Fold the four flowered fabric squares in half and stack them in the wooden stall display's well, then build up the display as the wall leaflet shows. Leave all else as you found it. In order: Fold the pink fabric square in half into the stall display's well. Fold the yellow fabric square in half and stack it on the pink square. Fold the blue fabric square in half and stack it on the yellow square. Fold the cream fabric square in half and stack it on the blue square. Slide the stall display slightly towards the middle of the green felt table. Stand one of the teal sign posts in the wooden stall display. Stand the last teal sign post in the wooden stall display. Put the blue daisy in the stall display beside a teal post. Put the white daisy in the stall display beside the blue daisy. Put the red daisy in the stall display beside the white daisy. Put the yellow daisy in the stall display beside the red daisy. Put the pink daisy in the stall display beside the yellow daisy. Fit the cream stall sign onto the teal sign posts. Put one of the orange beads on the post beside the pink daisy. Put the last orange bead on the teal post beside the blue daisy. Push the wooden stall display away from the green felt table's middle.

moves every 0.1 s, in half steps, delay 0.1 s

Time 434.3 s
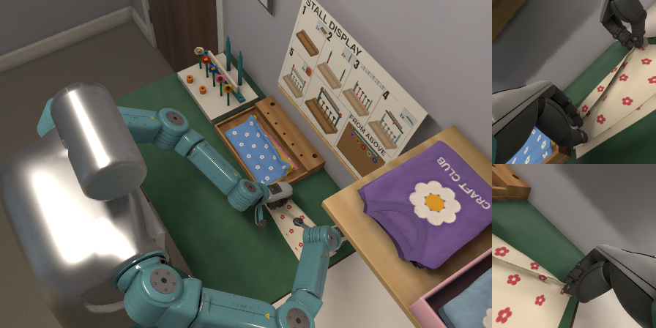C559 R571842384500600500586500552000t514534623i521545624m505544624e525769307 L534843418517598510416520449008t509486624i519469614m505458619e449781445

L493502495
L495502497
hold
hold
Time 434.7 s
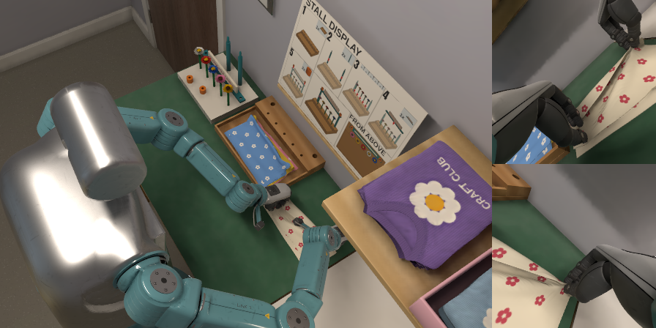C559 R571842384500600500586500552000t514534623i521545624m505544624e525769307 L533843417517598510416520449008t509486624i519469614m505458619e449782445

hold
L500502500498500502500
L500502500497500507500
L502504502494500511500
L502506502492500514500
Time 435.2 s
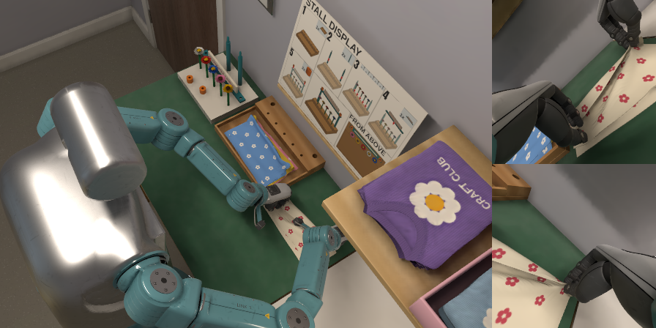C559 R571842384500600500586500552000t514534623i521545624m505544624e525769307 L532843417515598509416517449008t509486624i519469614m505458619e449781445

L502506502492500512500
L502504502494502509500
L502504502495500507500
L502504500497500505500
